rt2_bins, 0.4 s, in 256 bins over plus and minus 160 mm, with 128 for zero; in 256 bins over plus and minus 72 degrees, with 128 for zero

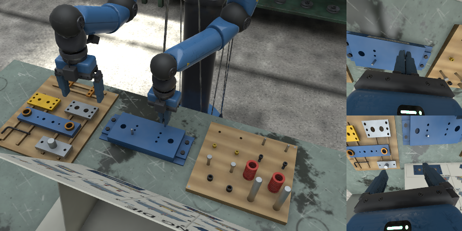R 557 -247 216, 10 -1 -100, 0 100 -1, 94. L 468 -29 63, 0 1 -100, 14 99 0, 6. Base. Camera 1111 138 842, -64 -14 -75, -22 98 1

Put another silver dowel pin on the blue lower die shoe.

0 128 128 128 128 128 128 0 134 68 127 128 128 128 254 128 128 128
